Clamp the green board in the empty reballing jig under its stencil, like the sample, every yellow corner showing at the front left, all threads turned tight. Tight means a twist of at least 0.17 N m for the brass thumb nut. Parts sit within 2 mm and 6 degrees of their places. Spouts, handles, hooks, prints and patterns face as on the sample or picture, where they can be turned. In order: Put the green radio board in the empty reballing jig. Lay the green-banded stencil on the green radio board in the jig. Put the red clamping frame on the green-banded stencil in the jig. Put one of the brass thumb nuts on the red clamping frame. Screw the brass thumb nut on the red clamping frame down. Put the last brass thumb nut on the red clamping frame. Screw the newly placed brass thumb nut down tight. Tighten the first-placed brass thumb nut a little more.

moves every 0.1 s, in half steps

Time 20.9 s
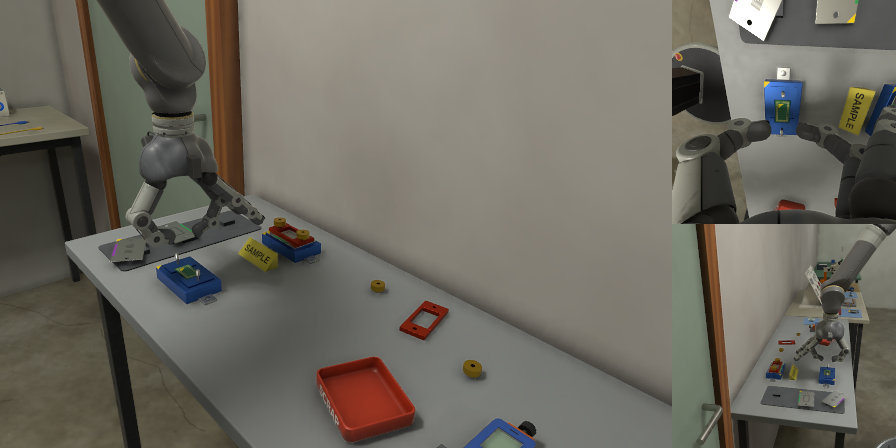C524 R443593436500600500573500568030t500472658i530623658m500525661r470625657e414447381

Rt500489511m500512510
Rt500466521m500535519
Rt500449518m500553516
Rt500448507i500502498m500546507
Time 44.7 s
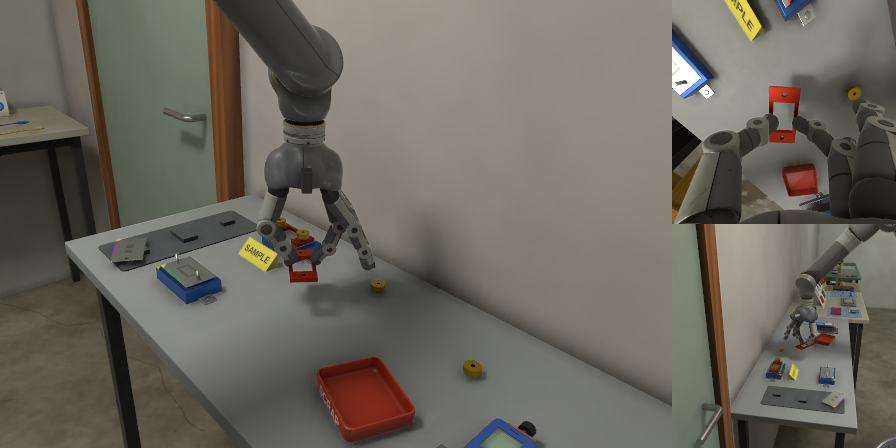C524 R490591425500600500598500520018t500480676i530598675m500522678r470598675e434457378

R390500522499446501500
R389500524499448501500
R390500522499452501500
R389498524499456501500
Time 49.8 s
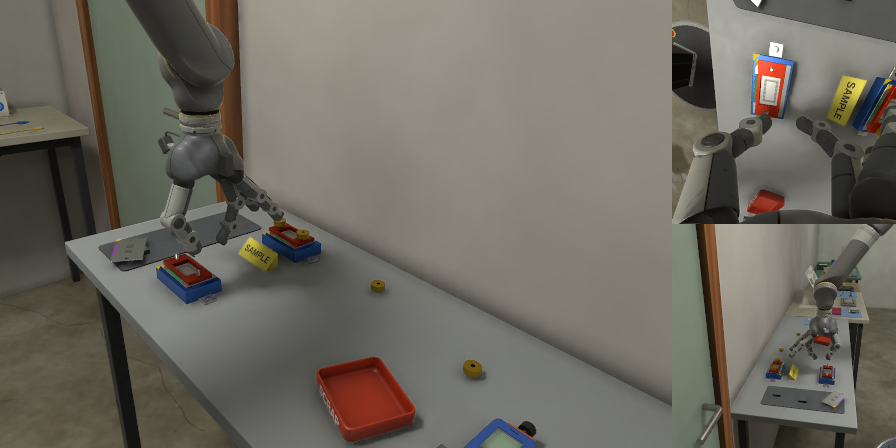C524 R456591435500600499561500580033t500471676i530625657m500527678r470625657e420448379

R609500502501450501500
R617502502501440501500
R622502500501436499500
R620500502501434499500
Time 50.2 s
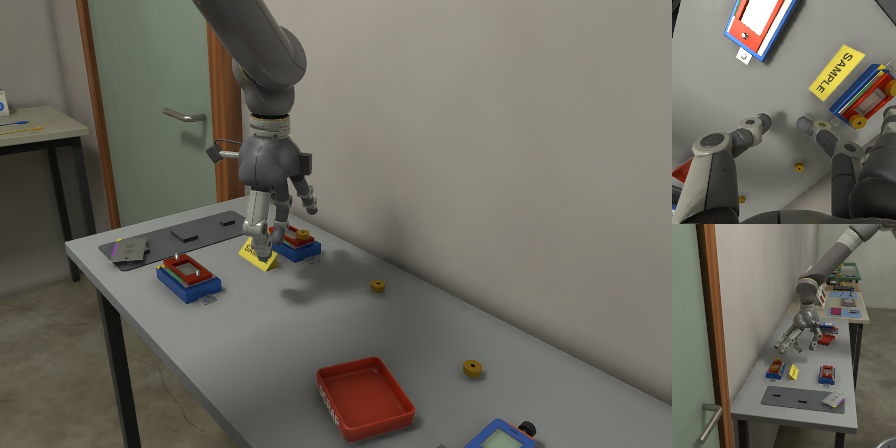C524 R482592435500600500518500598034t500471676i530625657m500527678r470625657e436457375

R619500503500434500500
R620500502500434500500
R620502502501438499500
R617504502501446499500
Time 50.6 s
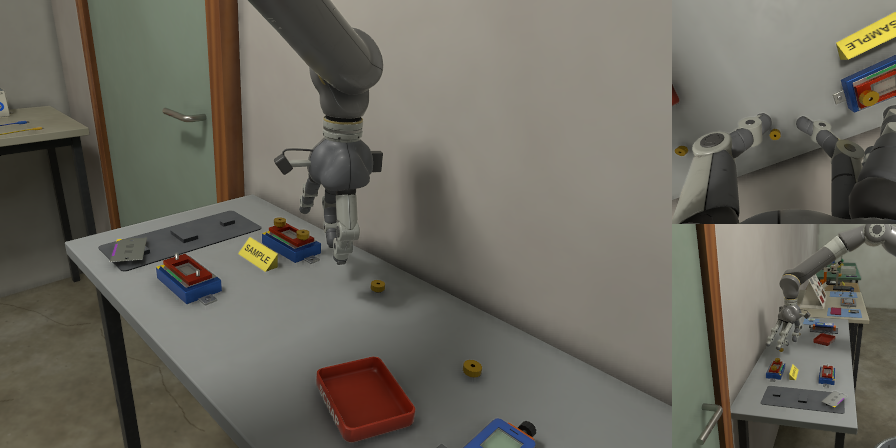C524 R506592436499600499475500597034t500471676i530625657m500527678r470625657e451471372

R603520502501458499500
R584536502501470499500
R550544503501482499500
R518540501
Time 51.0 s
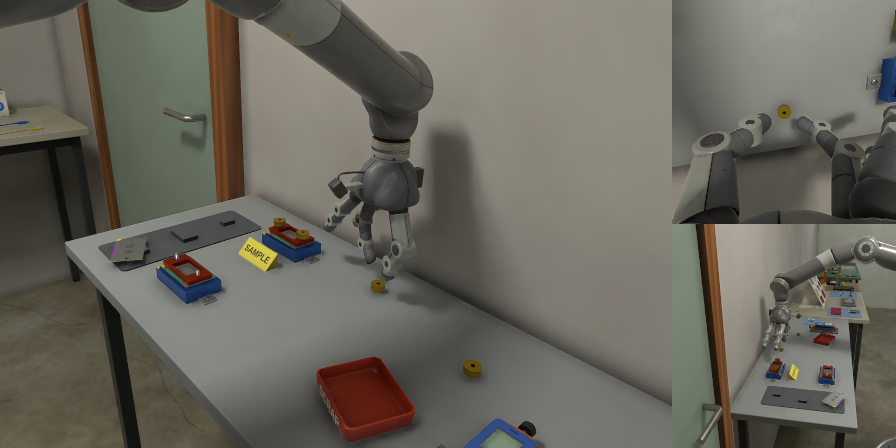C524 R524600436499600500452500588034t500471676i530625657m500527678r470625657e459490373

R501524501
hold
hold
hold
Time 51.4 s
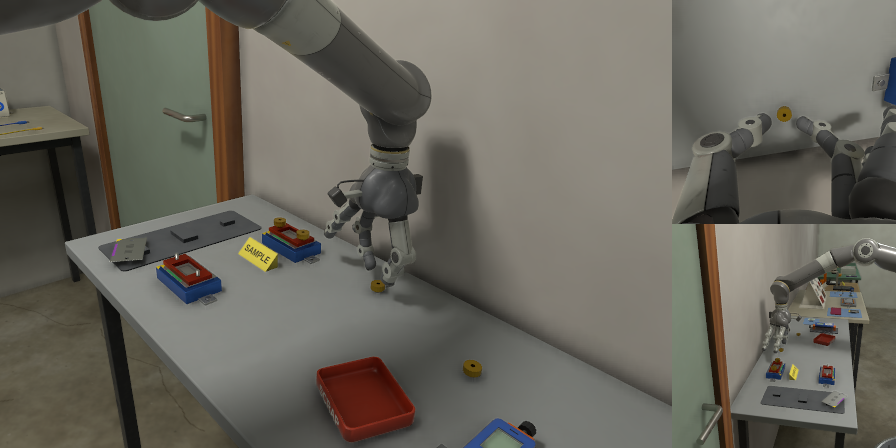C524 R524602436500600500452500588034t500471676i530625657m500527678r470625657e460492373

hold
R501516501
R501532501
R501534501
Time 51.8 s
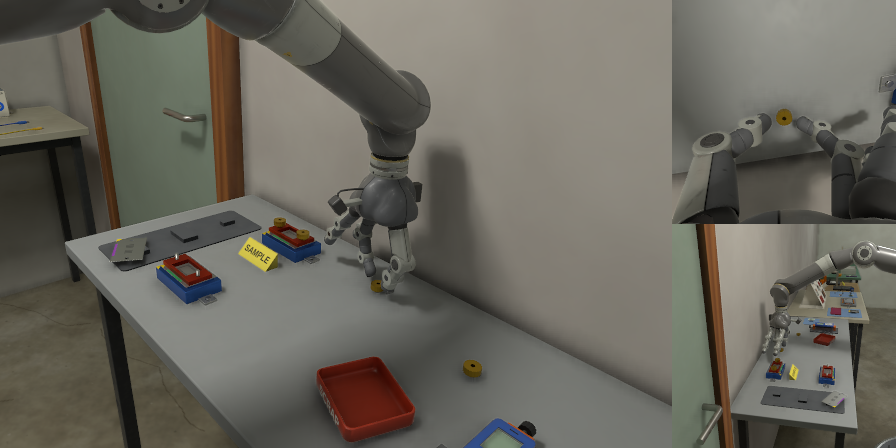C524 R524606436500600500452500588034t500471676i530625657m500527678r470625657e460495374

R500526500
R499514499
hold
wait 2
Rt500504500m500496500
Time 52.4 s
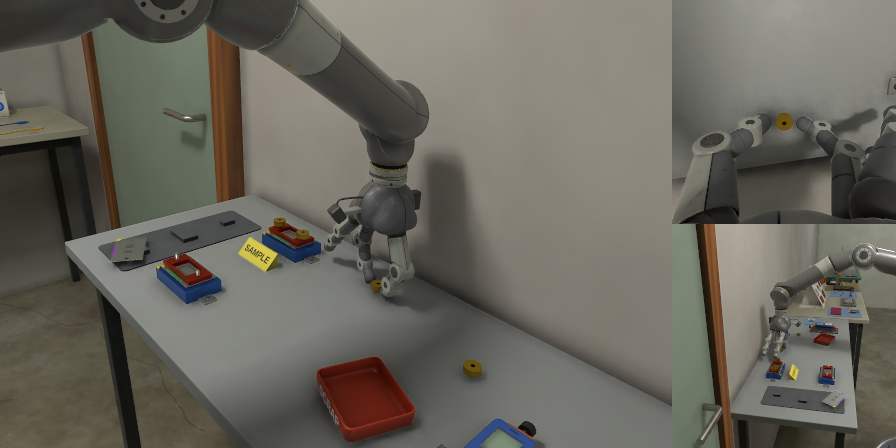C524 R524608436500600500452500588034t500471676i530625657m500527678r470625657e460497374

Rt500505500m500495500
Rm500495500
Rt500505500m500495500
Rt500505500m500495500
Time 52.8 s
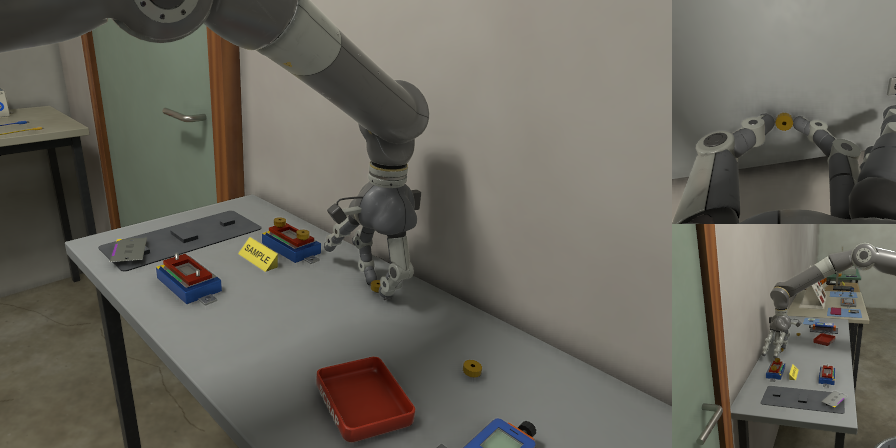C524 R524608436500600500452500588024t500475676i530625657m500522678r470625657e460497374

Rt500505500m500495500
Rt500501499m500498499
Rt500503499i500497503m500494498r500497503
Rt500506498i500493506m500490496r500493506
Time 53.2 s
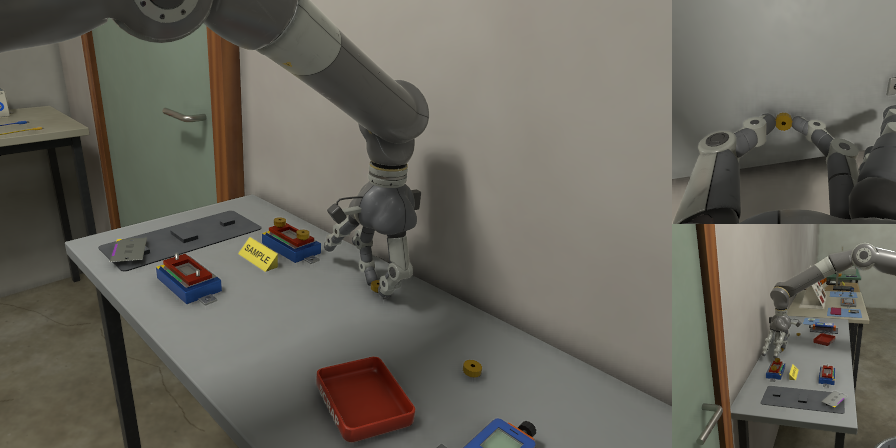C524 R524608436500600500452500588021t500476676i530624657m500520678r470625657e460497374

Rt500507498i500493506m500488496r500493506
Rt500508497i500492506r500492506
R499498501i500492506r500492506
R500492503i500492506r500492506
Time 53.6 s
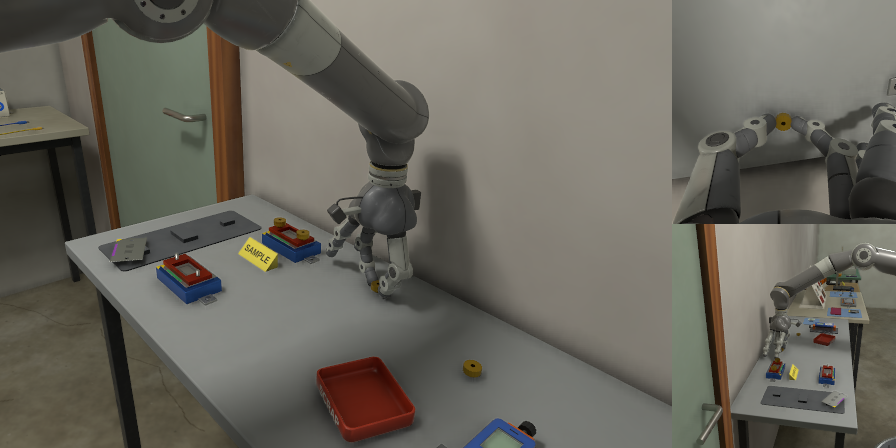C524 R524608436500600500452500588019t500477675i530615665m500519678r470615665e460497374

R501482501i500492505r500492505
R501474499i500492505r500492505
R500464497t500507498i500492505r500492505
R500460500i500492505r500492505
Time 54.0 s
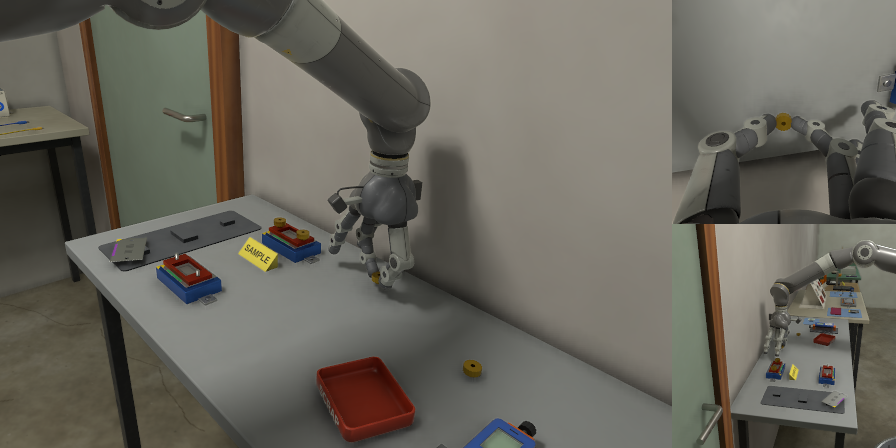C524 R524603436500600500452500588019t500477675i530605671m500519678r470605671e460493374

R500474500i500492504
hold
hold
R500500500i500497501
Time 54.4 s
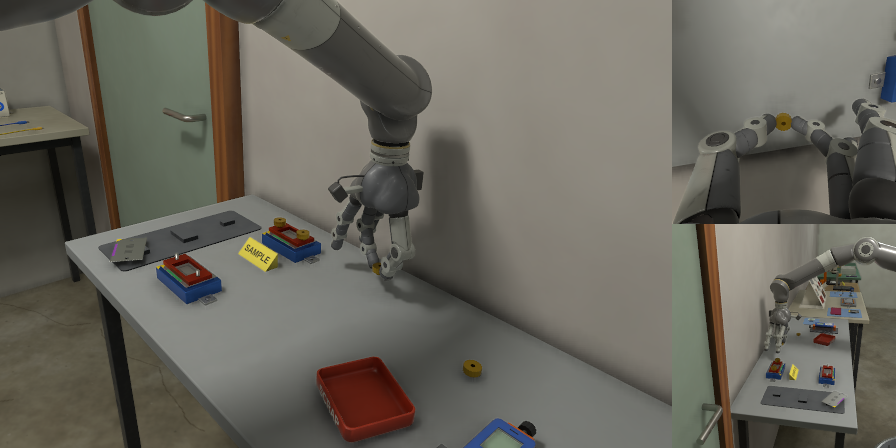C524 R524600436500600500452500588019t500477675i530597675m500519678r470600675e460491373

R499496501
R494480500
R486464500500498500500
R458462501500482500500
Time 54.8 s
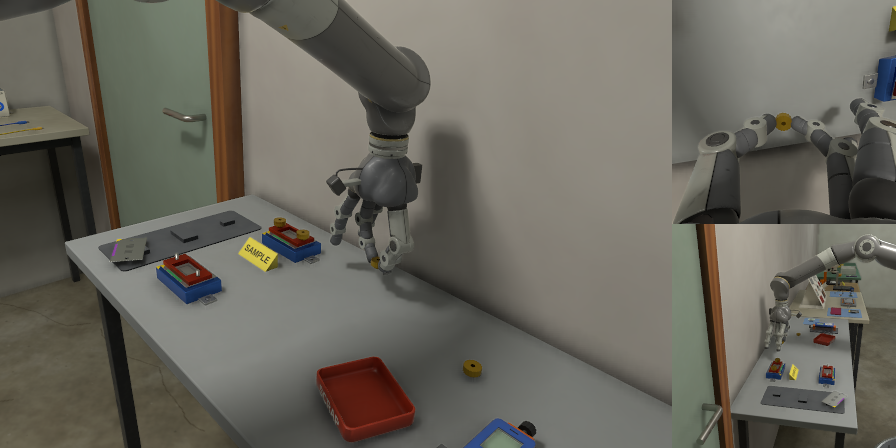C524 R523596436500600500451500587019t500477675i530595676m500519678r470599675e459487373

R425472503500462500500
R403484506500444500500
R390494505500430500500
R387500505499420501500
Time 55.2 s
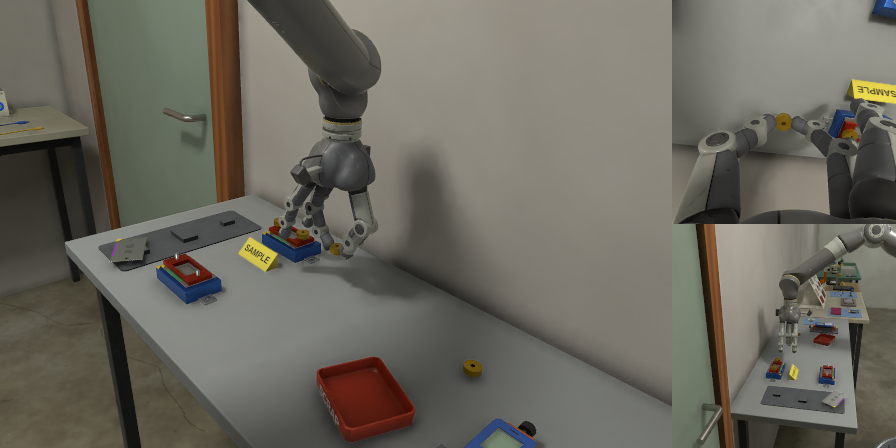C524 R503592437501600500421500561019t500477675i530595676m500519678r470599675e453471369

R387498505499414501500
R386498507500410500500
R386500507500410500500
R387500505499412501500
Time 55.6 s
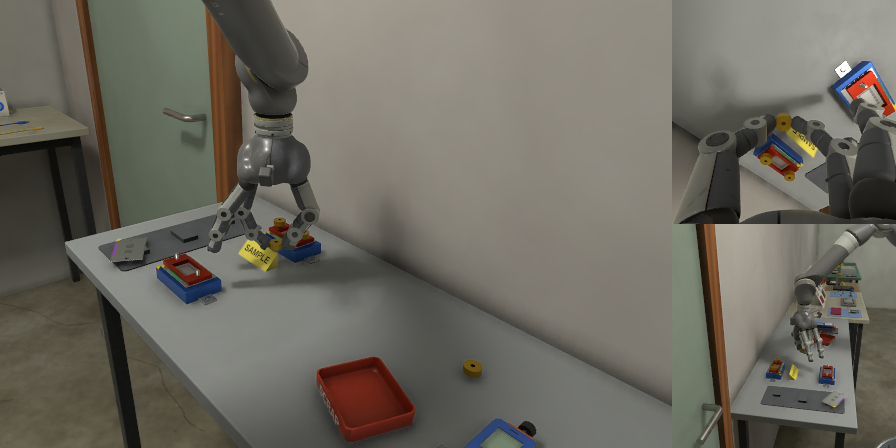C524 R477592439501600500400501496019t500477675i530595676m500519678r470599675e447462367

R388500507499416501500
R388498507500422503500
R387500505499430501500
R398502505499446501500
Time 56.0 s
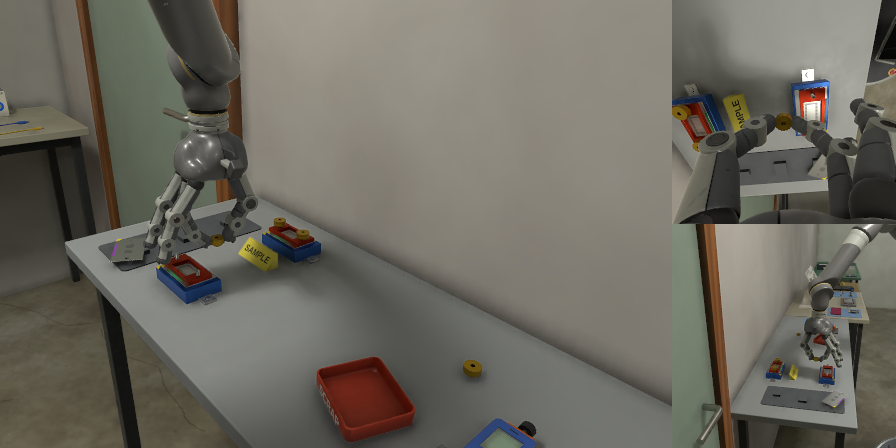C524 R452592440501600500420501439019t500477675i530595676m500519678r470599675e442457368

R412508505500466503500
R441516504500484503500
R466522501
R486514500
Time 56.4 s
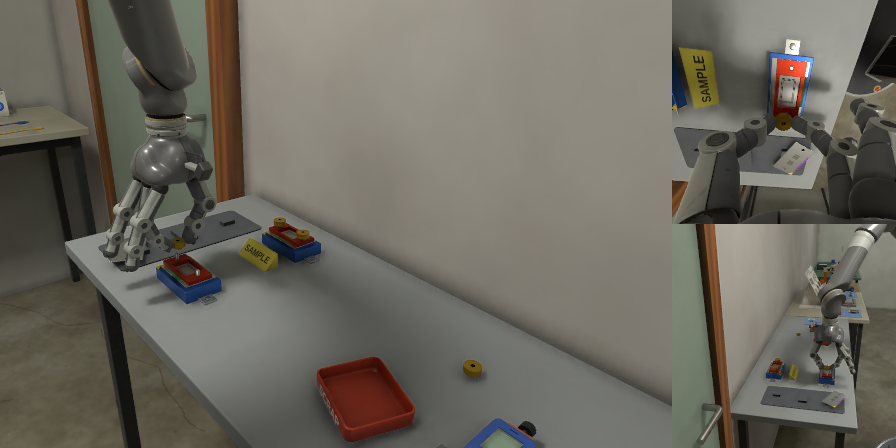C524 R438595441500600500432500427019t500477675i530595676m500519678r470599675e439456371

hold
hold
hold
hold
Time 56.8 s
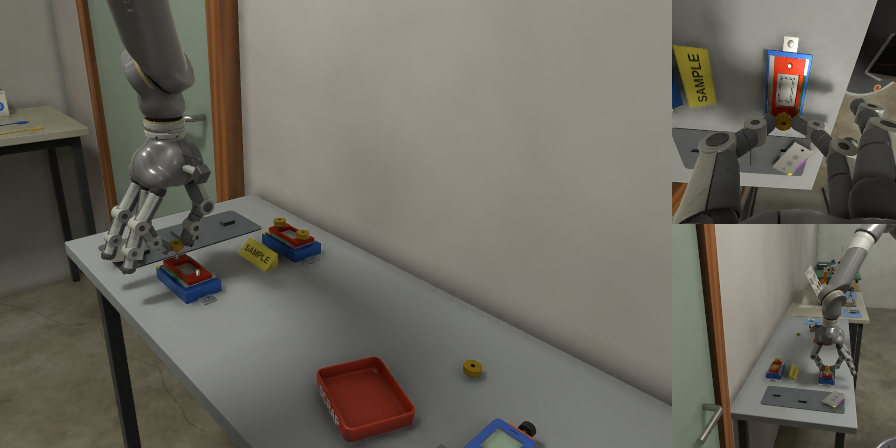C524 R437596441499600500431499427019t500477675i530595676m500519678r470599675e439457371

R500504500
R500508500501498499500
R500508500501490499500
R499506499500482500500
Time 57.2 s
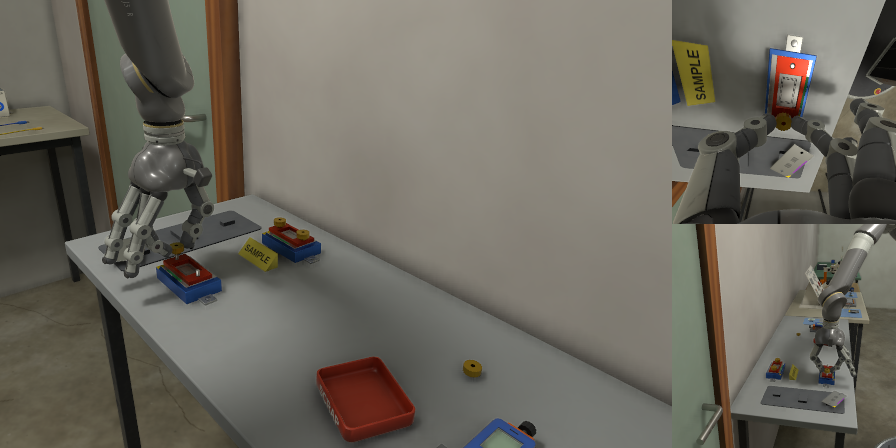C524 R437597441500600500435500424019t500477675i530595676m500519678r470599675e440457372

R499506499500476500500
R501506499500474500500
R500506500500480500500
R500506500500486500500
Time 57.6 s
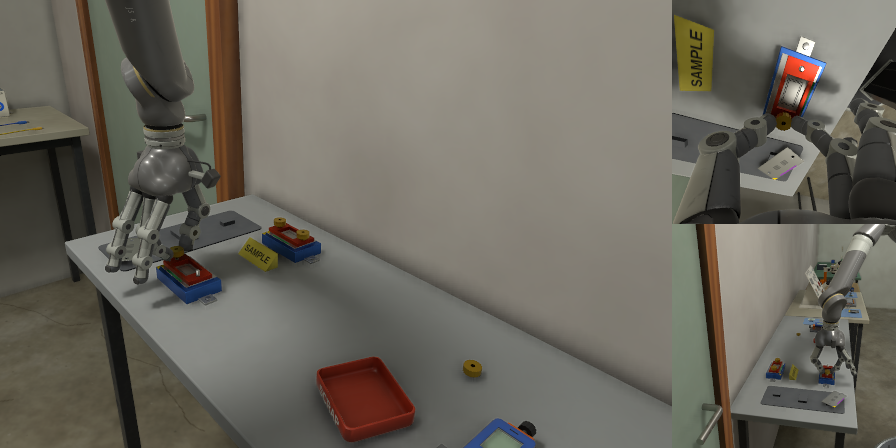C524 R437599441500600500449500414019t500477675i530595676m500519678r470599675e441459372

hold
R500502500500498500500
hold
hold
R500500500500528500500
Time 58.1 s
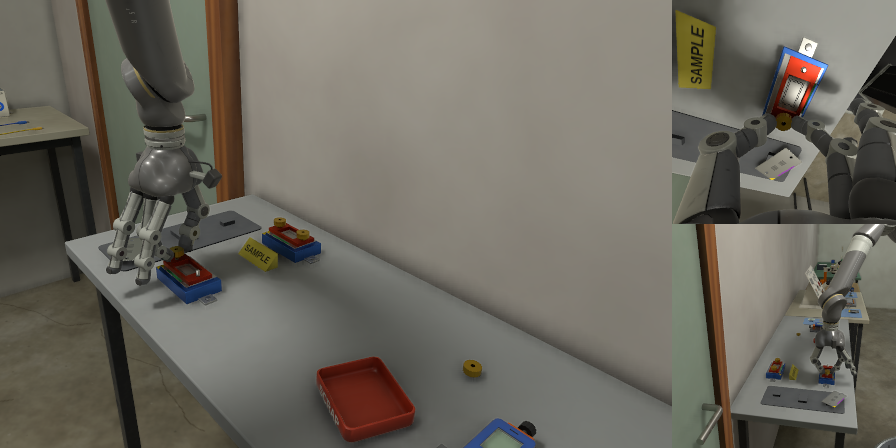C524 R437599441500600500448500414019t500478675i530595676m500519678r470599675e442459372

R500500500500558500500
R500502500500580500500
R500500500500596500500
R500500500500604500500
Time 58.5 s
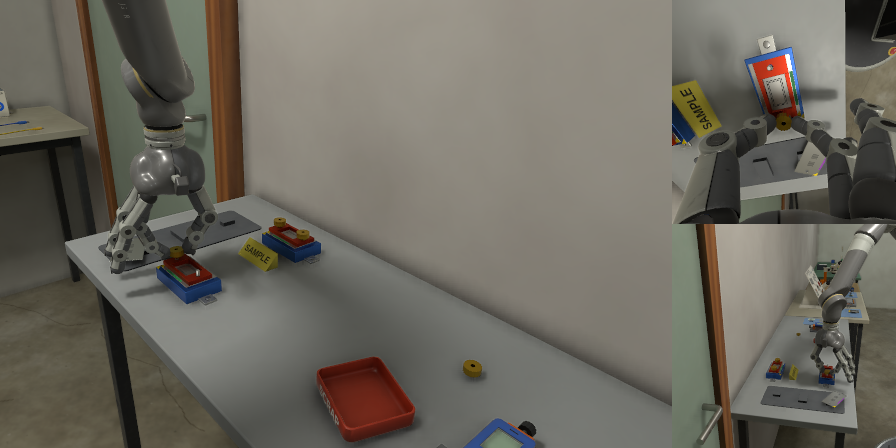C524 R437599441500600500407500464019t500477675i530595676m500519678r470599675e437457374

R501502501500606500500
R501500501499604499500
R500500500499604499500
R500502500500604500500
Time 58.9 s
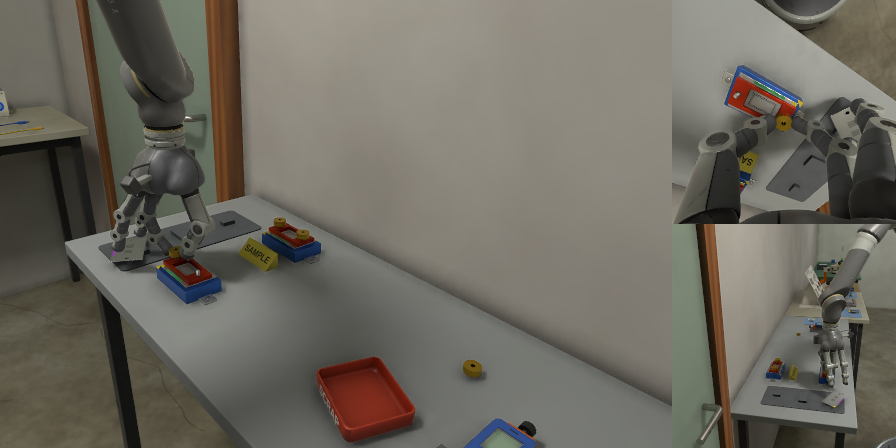C524 R437599441500600500410500543019t500477675i530595676m500519678r470599675e430454378

R500500500500604500500
R500500500500604500500
R500502500500604500500
R500500500500604500500
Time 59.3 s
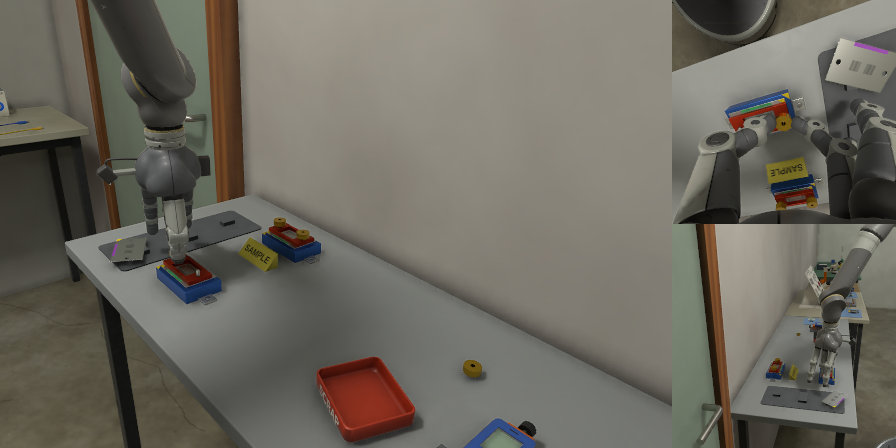C524 R437599441500600500469500595019t500477675i530595676m500519678r470599675e423452382

R500500500500604500500
R500502500500604500500
R500500500499604499500
R501500499499604499500
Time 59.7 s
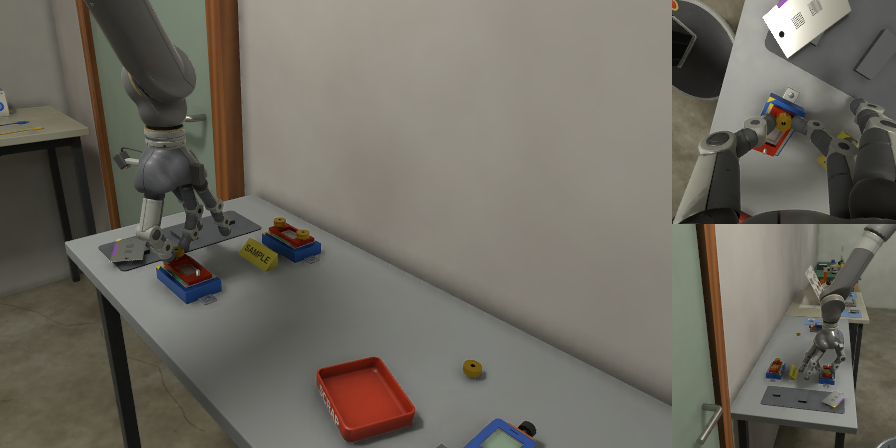C524 R438599441500600500547500588019t500477676i530595676m500519678r470599675e415452385

R501502499500604500500
R501500499500604500500e458502521
R500500500500604500500
R500502500500604500500
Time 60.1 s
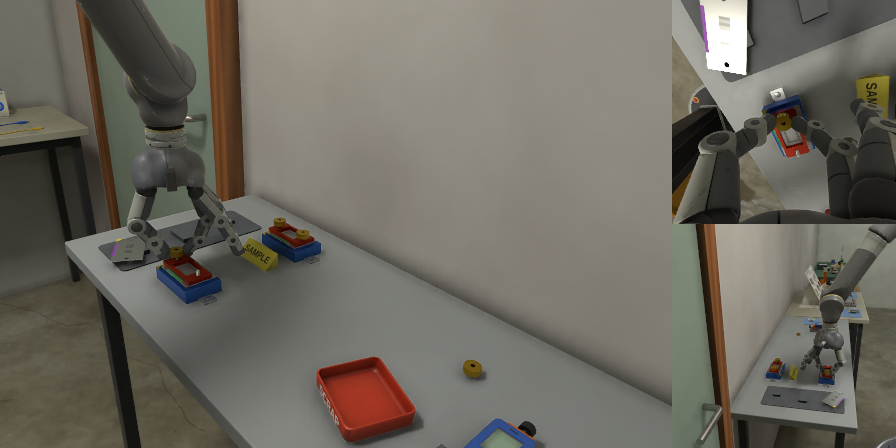C524 R438599441500600500597500526019t500477676i530595676m500519678r470599675e406452390

R501500499500604500500
R500500500500604500500
R500500500499604499500
R500500500499604499500
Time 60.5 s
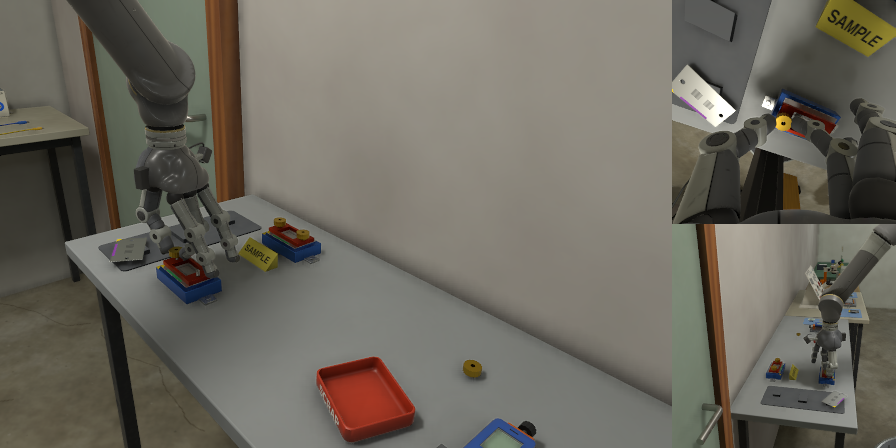C524 R438599441499600500585500448019t500477676i530595676m500519678r470599675e397454394

R500502500501604499500
R500500500501602499500
R500500500500602500500
R500502500500604500500
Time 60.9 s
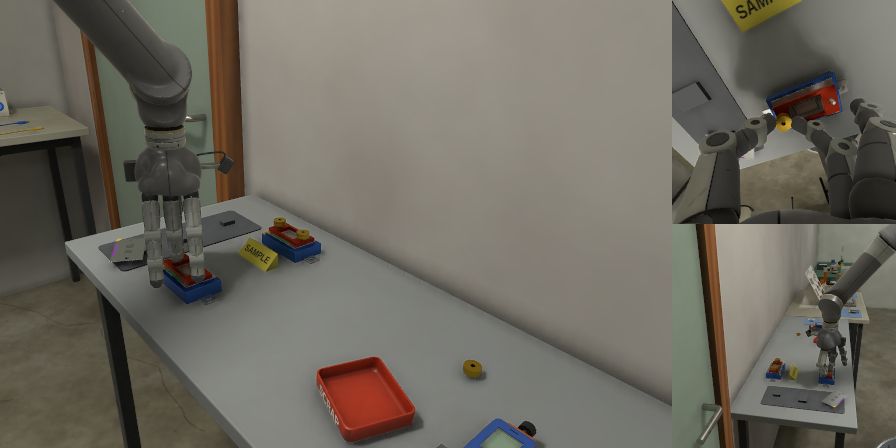C524 R437599441500600500521500402019t500477676i530595676m500519678r470599675e387457398

R500500500499602499500
R500500500499586499500
R500500500500566500500
R500500500500536500500
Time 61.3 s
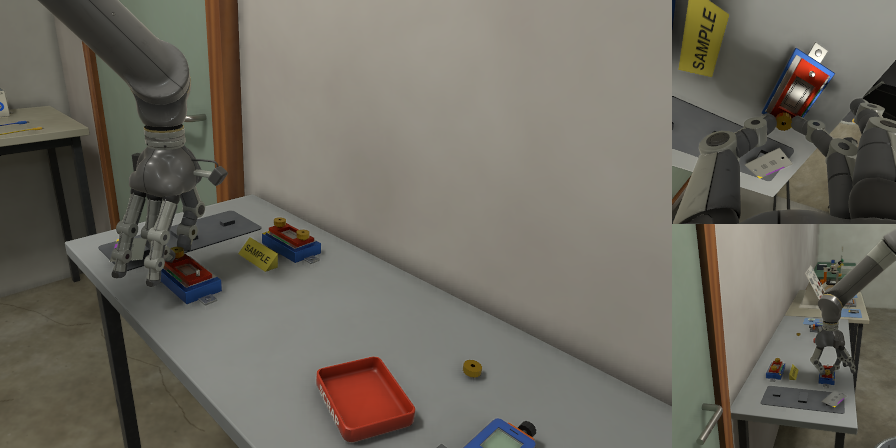C524 R437599441500600500463500407019t500478676i530595676m500519678r470599675e379461401

R501500501500510500500
hold
hold
R501500499500496500500t500505499m500491497
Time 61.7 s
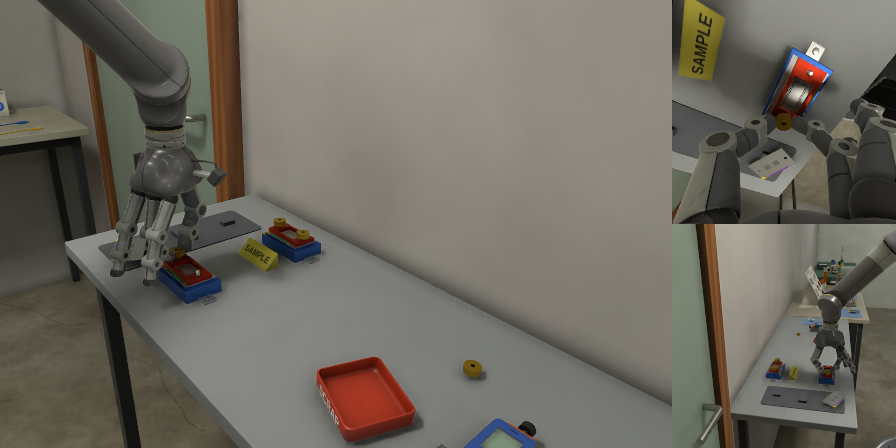C524 R437599441500600500461500408019t500478675i530595676m500520678r470599675e378462402

R500500500500490500500t500502499m500497499
R500500500500488500500t500499500m500501500
R500500500501484499500t500498500m500502500
R500500500500468500500t500496500m500503500
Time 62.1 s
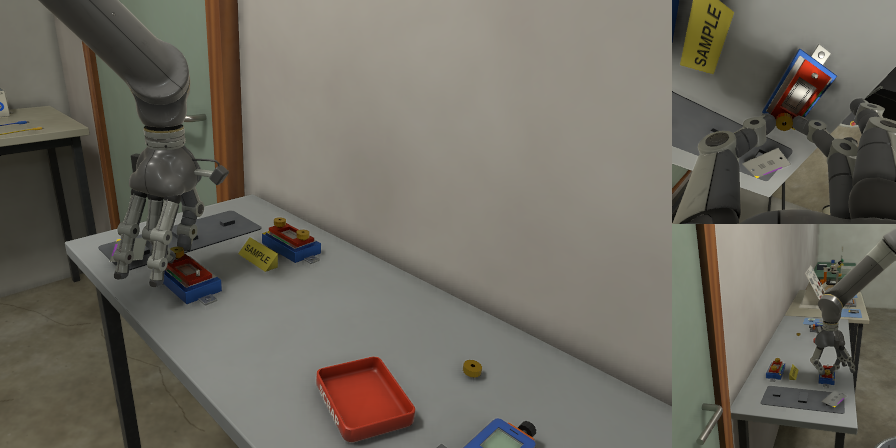C524 R437599441500600500473500404023t500476676i530595676m500522678r470599675e379461401

R501500499500450500500
R501500499500426500500t500498500i500504498m500503500r500503498
R501500499500404500500i500515492m500502500r500514491
R500500500500396500500i500520488r500515490
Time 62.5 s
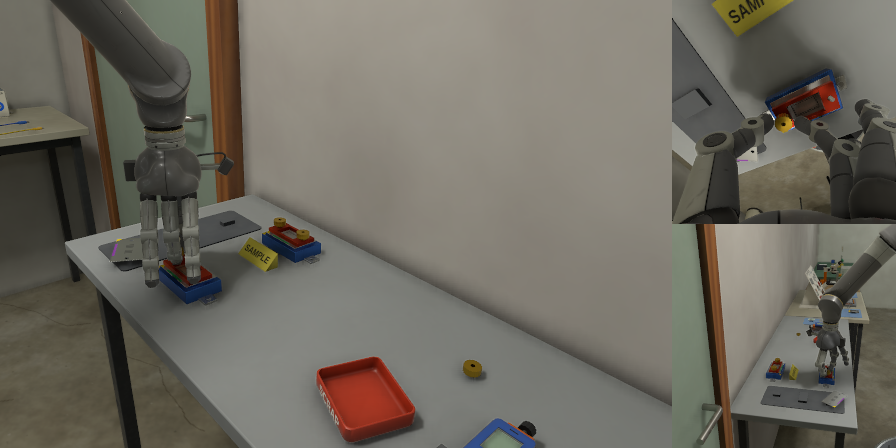C524 R438599441500600500534500406028t500474676i530604672m500525678r470607670e386457398

R500500500500396500500i500519488r500516489
R500498500499396501500i500515489r500513490
R500498500499394501500t500499500r500510492
R500500500501394501500i500506495
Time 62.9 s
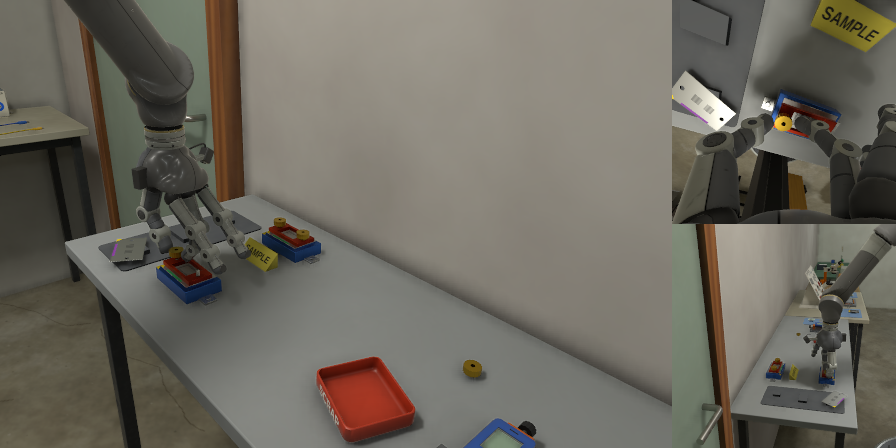C524 R438599441500600500592500461028t500473676i530621659m500525678r470623659e396454394

R500500500501396501500i500504497
R501500499500396500500
R500500500500396500500
R499500499499396501500
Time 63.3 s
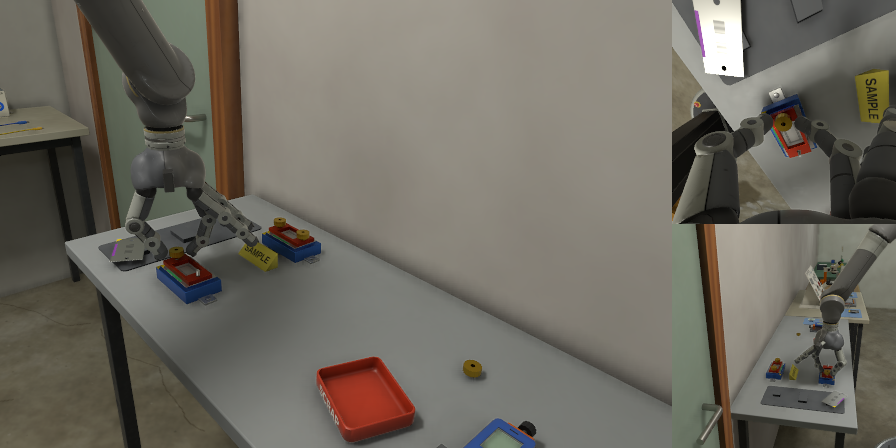C524 R438599441500600500591500540029t500473676i530625657m500525678r470624658e405452390

R500498500499396501500
R500498500500396500500
R500500500500396500500
R500502500499396501500
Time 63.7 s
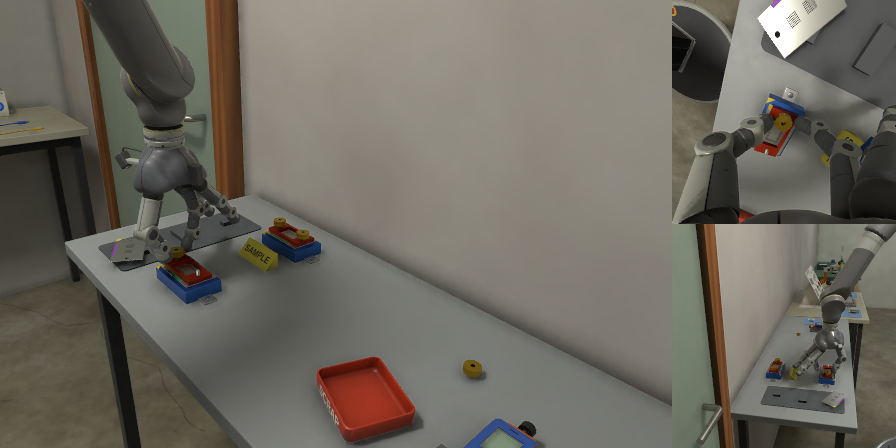C524 R437599441500600500533500594029t500473676i530625657m500525678r470624657e414451386

R500500500499396501500
R500500500501396501500
R500500497501396501500
R500500497500396500500
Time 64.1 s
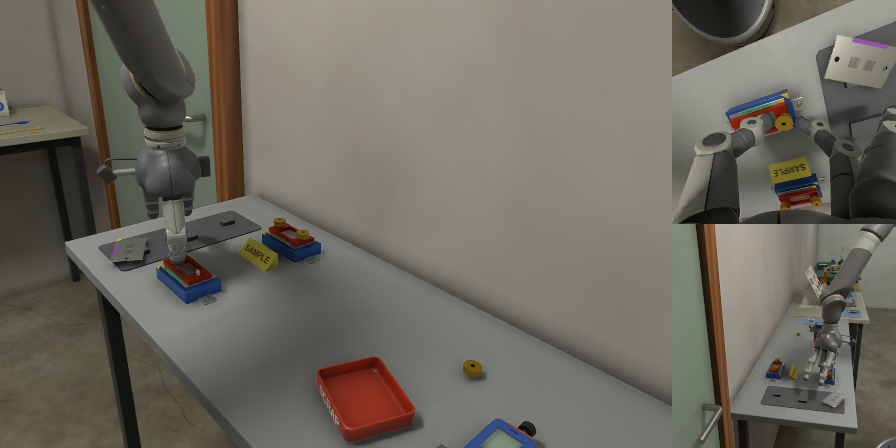C524 R438599441500600500454500589029t500473676i530625657m500525678r470624657e423452382

R500500500500396500500
R500500500500396500500
R500500500500396500500
R499500499500396500500e527510487
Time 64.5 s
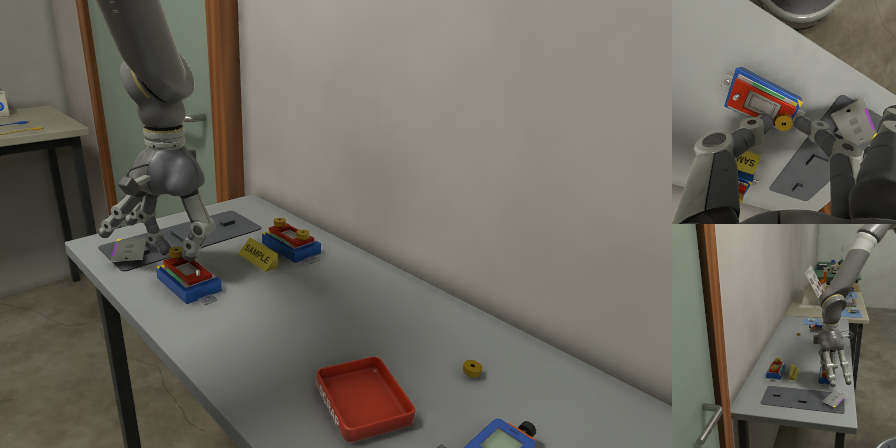C524 R437599441500600500404500527029t500473676i530625657m500525678r470624657e430454378

R500500500500394500500
R500500500500394500500
R501500499500396500500
R501500499500396500500
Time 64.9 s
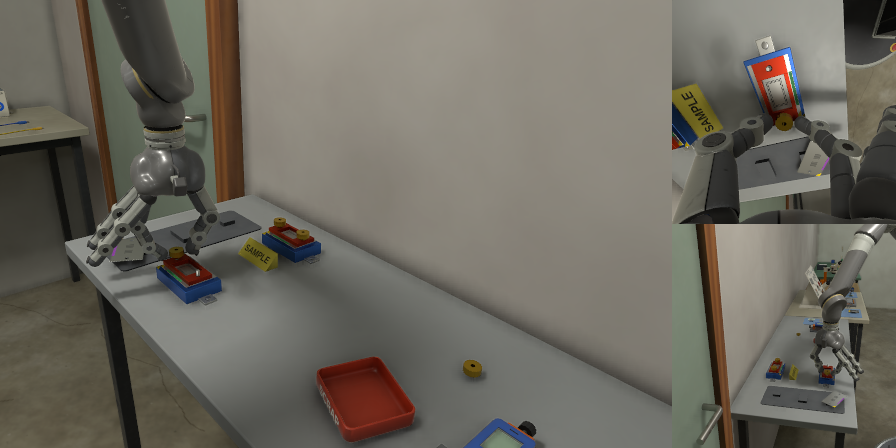C524 R438599441500600500414500448029t500473676i530625657m500525678r470624657e437457374

R500500500500398500500
R499500501500414500500
R500500500500434500500
R499500499500464500500
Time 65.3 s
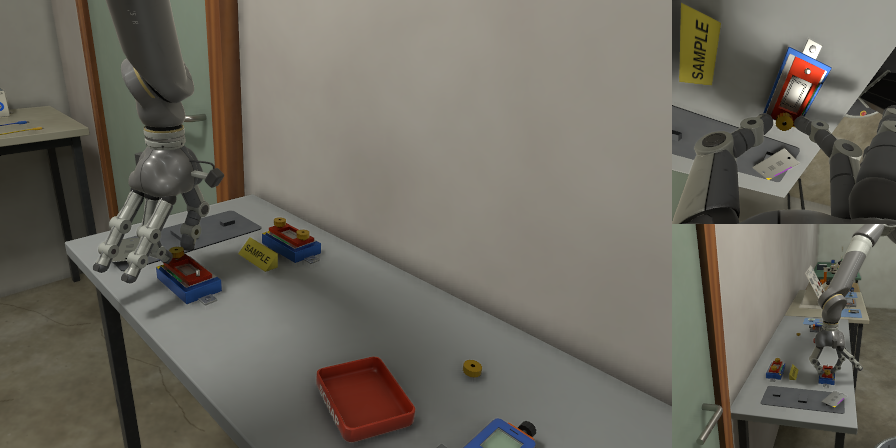C524 R438599441500600500456500410029t500473676i530625657m500525678r470624657e442460372

hold
R500500500500500500500
hold
Rt500504500m500495500
R500500500500504500500t500505500
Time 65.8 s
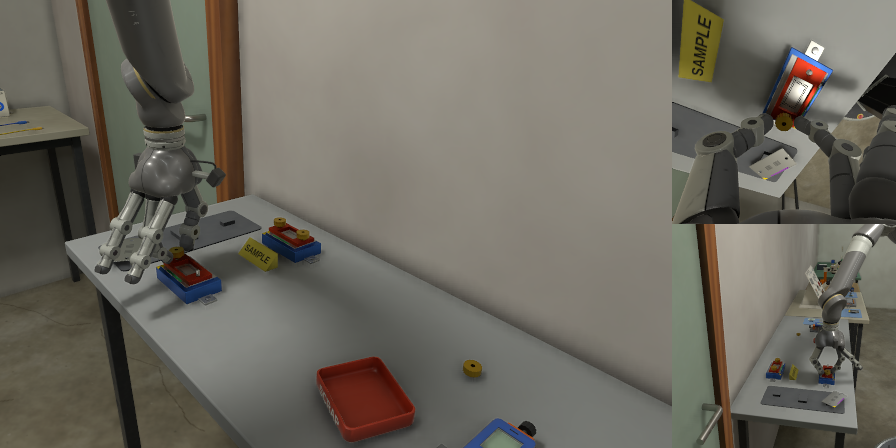C524 R438599441500600500459500409025t500474676i530625657m500523678r470624657e443460371

R500500500500508500500t500505500m500495500
R500500500500512500500t500505500m500494500
R500500500500516500500t500502499m500496498
R500500500500530500500t500505498i500497502m500489496r500496503
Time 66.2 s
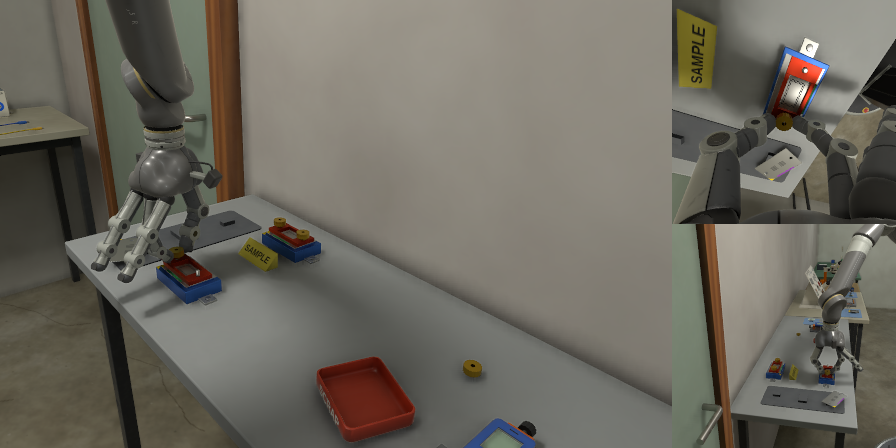C524 R438599441500600500449500414021t500477676i530625657m500521678r470624658e442460372

R500500500500550500500t500510496i500493506m500483493r500493506
R500498500500576500500t500511496i500493506m500482493r500492506
R500498500500596500500t500511496i500492506m500482493r500492506
R500498500500604500500i500492506r500492506
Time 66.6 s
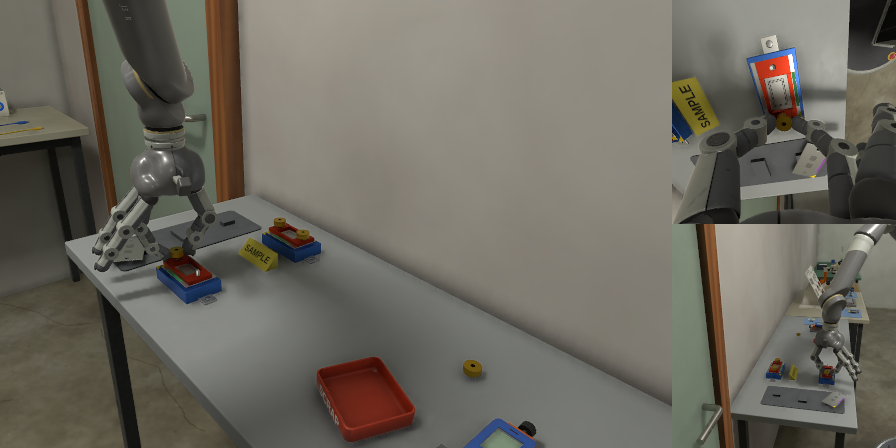C524 R437599441500600500413500451018t500478675i530617663m500519678r470615664e438457374

R500498500500606500500i500492506r500492505
R500498500500606500500i500492505r500492505
R500498500500606500500i500492505r500492505
R500498500500606500500i500492505r500492505
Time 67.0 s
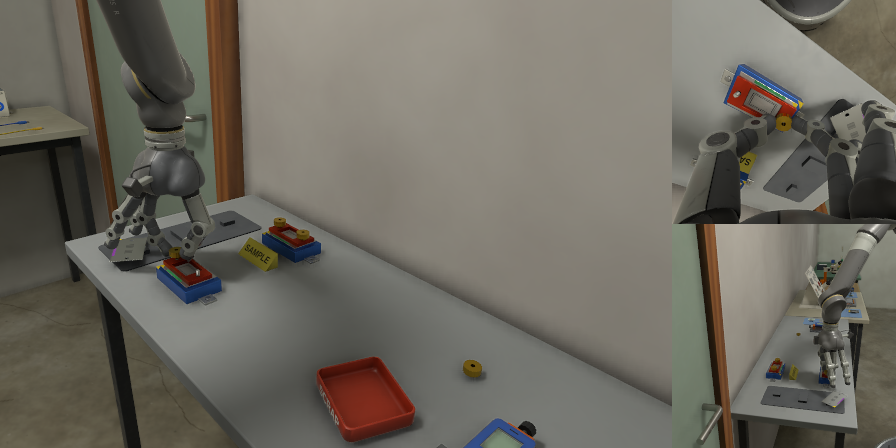C524 R437599441500600500409500541018t500478675i530606671m500519678r470605671e431455378

R500498500500604500500i500492504r500492505
R500498500500604500500r500493504
R500498500500606500500
R501498501500606500500i500495502r500498501
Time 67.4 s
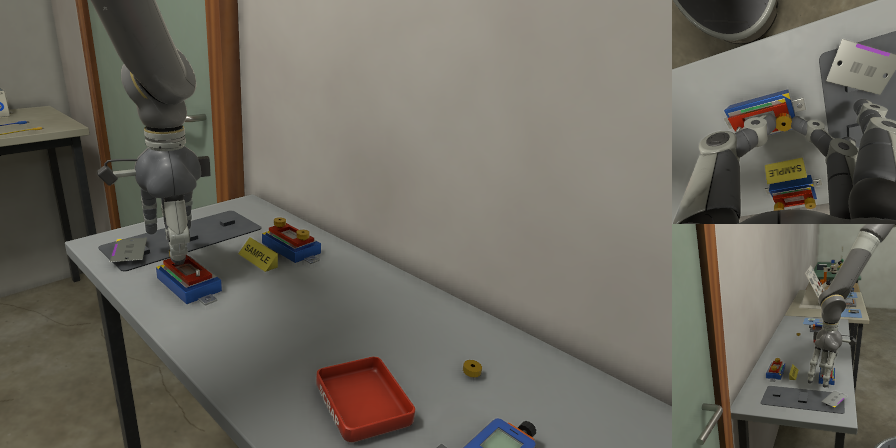C524 R437599441500600500458500591018t500478675i530599674m500519678r470598676e424453381

R500498500499606499500
R500498500499606499500
R500498500500604500500e458496521
R501498499500604500500
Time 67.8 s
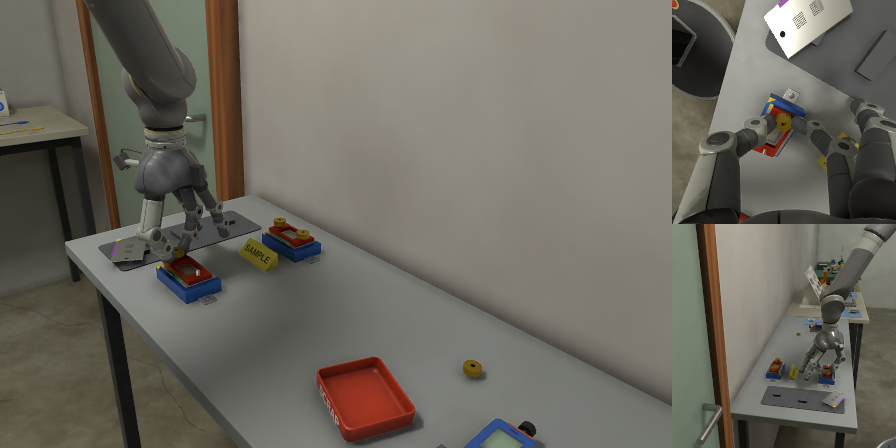C524 R438599441500600500547500588018t500478675i530595676m500519678r470597676e415452386

R501498499500606500500
R500498500500606500500
R500498500500604500500
R501498499500604500500
